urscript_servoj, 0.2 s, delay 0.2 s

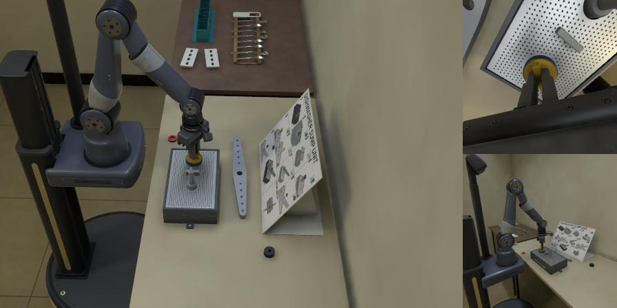R joints 6 21 117 0 42 29, 364 -35 100, 0 0 -100, -58 -81 0, 9. Torso joints 524. Base. Camera 483 -1327 1332, 0 73 -69, 100 2 2
servoj([0.1114, 0.3609, 2.0419, -0.0023, 0.7341, 0.5127])
rq_move(234)
set_torso([0.524])
set_base([0.000, 0.000, 0.0000])

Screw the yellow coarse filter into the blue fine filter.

servoj([0.1093, 0.3587, 2.0478, 0.0064, 0.7336, 1.3980])
rq_move(237)
set_base([0.000, 0.000, -0.0002])
